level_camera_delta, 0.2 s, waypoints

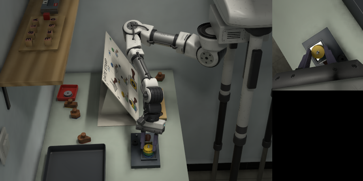R 15 1284 1316, -11 92 -37, -95 1 32, 39. Base. Camera 1351, -2 60 80, 100 3 0

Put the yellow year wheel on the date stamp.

R500501500500500500511
